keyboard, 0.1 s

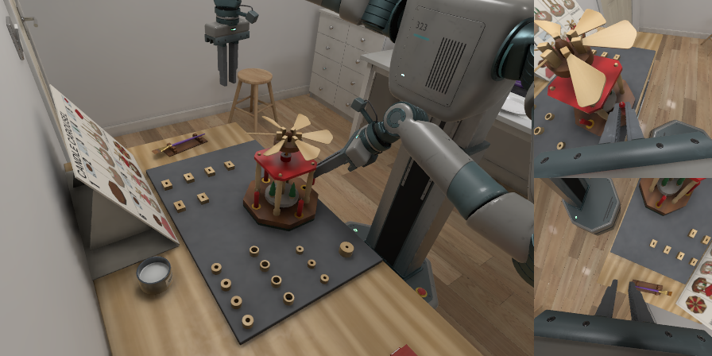R -97 399 979, -1 100 0, -68 -1 -73, 25. L 161 513 687, -57 76 31, 48 0 88, 11. Base. Camera 622, 4 62 78, 100 -6 0

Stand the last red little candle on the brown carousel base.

L> a3 f4 w1 x11
